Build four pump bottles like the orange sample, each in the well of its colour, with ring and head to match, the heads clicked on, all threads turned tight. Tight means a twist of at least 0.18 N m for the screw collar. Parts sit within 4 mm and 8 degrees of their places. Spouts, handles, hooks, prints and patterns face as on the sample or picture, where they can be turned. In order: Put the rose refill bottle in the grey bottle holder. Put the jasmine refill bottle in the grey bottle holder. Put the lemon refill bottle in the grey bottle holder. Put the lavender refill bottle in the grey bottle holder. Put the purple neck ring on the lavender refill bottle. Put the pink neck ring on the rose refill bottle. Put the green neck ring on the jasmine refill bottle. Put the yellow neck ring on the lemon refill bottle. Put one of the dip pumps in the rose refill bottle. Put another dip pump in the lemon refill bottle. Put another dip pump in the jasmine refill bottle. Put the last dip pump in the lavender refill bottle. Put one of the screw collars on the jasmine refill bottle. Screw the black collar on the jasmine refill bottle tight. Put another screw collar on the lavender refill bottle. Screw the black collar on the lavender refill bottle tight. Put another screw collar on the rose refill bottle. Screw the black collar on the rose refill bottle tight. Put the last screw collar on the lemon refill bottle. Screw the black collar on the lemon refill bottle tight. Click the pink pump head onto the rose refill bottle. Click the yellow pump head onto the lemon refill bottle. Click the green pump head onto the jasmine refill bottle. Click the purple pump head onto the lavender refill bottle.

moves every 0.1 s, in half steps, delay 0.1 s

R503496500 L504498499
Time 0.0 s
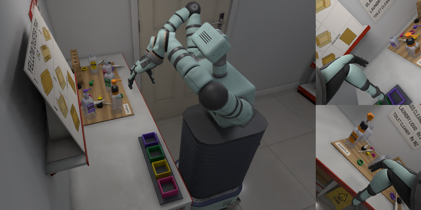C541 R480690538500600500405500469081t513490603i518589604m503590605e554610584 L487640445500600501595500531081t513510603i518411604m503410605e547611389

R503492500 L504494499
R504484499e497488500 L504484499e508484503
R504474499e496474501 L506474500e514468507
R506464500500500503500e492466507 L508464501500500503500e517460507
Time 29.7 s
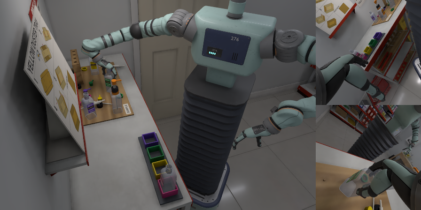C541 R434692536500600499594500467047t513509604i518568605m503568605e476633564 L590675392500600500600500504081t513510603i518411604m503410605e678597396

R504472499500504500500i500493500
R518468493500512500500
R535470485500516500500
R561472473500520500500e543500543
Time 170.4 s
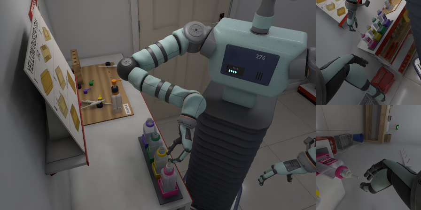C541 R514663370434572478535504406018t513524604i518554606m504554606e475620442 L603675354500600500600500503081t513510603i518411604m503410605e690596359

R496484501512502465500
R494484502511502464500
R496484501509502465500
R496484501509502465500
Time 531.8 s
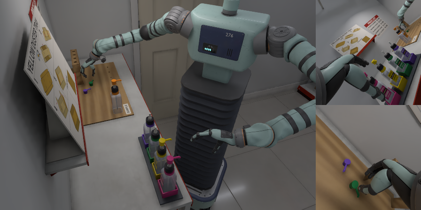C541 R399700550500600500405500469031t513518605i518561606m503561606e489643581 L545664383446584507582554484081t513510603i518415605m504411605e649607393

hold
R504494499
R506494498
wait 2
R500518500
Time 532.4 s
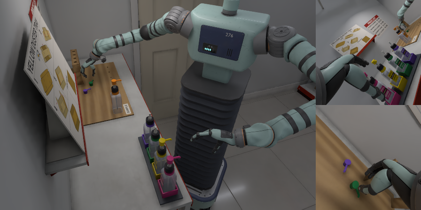C541 R399699550500600500405500469031t513518605i518561606m503561606e489643581 L545664383446584507582554484081t513510603i518415605m504411605e649607393

R500540500500502500500
R501548502
R501550502
R501540502
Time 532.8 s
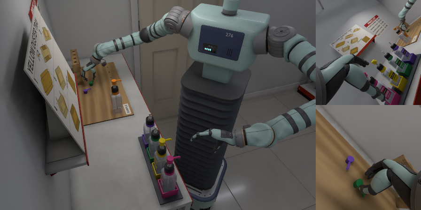C541 R399707550500600500405500470031t513518605i518561606m503561606e489647578 L545664383446584507582554484081t513510603i518415605m504411605e649607393

R503526500
R503512500
hold
hold
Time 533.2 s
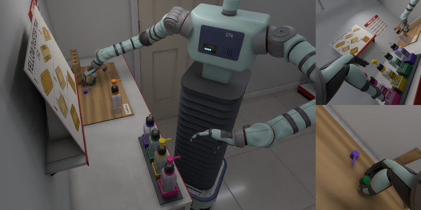C541 R399715550500600500405500470031t513518605i518561606m503561606e489650575 L545664383446584507582554484081t513510603i518415605m504411605e649607393

hold
Rt500505500i500494500m500494500
hold
Rt500505500i500494500m500494500
Rt500505500i500494500m500494500
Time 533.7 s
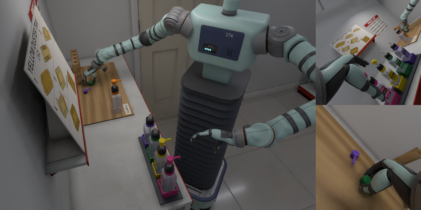C541 R399714550500600500405500470022t513521605i518556606m503556606e489650575 L545664383446584507582554484081t513510603i518415605m504411605e649607393

Rt499500500i500496500m500494500
Ri500499500m500496500
Rt500505499i500497499m501499499
Rt501511497i500495498m501499498
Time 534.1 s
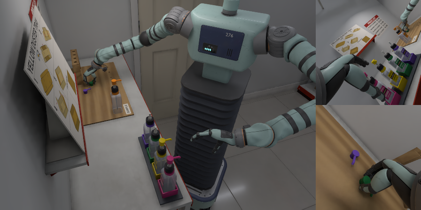C541 R399714550500600500405500470020t513520605i518554606m503552606e489650575 L545664383446584507582554484081t513510603i518415605m504411605e649607393

hold
Ri500494499m500497499
hold
Ri499493498m500496499
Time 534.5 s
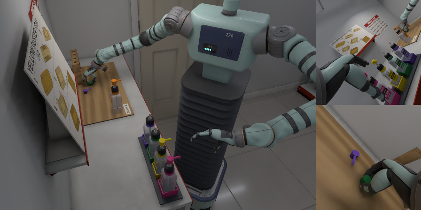C541 R399714550500600500405500470018t513523604i518554606m504553605e489650575 L545664383446584507582554484081t513510603i518415605m504411605e649607393

hold
Rt501509498
hold
R510492496t501510498
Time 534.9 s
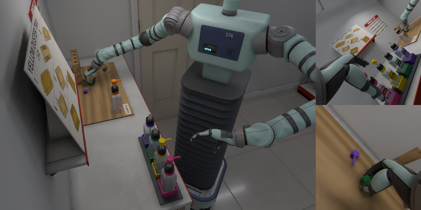C541 R399714550500600500405500470017t513523604i518553605m504553605e489650575 L545664383446584507582554484081t513510603i518415605m504411605e649607393

R523484490
R533484487500508500500
R537490484499520498500t501511498i500493498
R532496485497528500500t501512497m500496498
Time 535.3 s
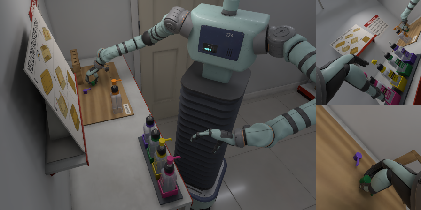C541 R404713548500600500403500475017t513523604i518553605m504553605e492650578 L545664383446584507582554484081t513510603i518415605m504411605e649607393

R523498490500534500500
R516496491500536500500t501511497i499492498
R515496492500536500500e523540469
R514496495501536502500
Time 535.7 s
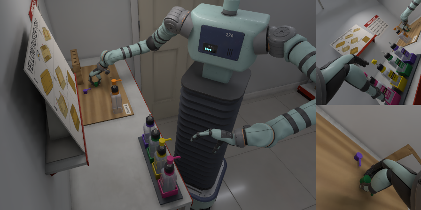C541 R409712545500600500400500500017t513524604i518553606m503552605e499657575 L545664383446584507582554484081t513510603i518415605m504411605e649607393

R513496494501536502500
R513496494500536500500
R513498494500536500500
R514498495500536500500
